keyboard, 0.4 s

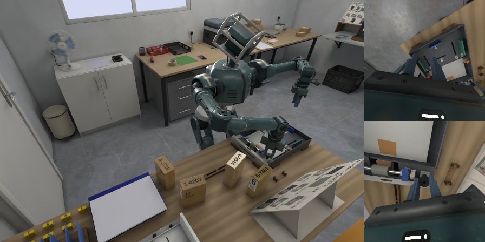R 450 805 746, 0 100 0, 79 0 -61, 23. L 691 682 1057, 1 100 0, -20 0 -98, 35. Base. Camera 1673, -1 61 79, 100 2 0

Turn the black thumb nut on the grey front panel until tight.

R> e2 x23
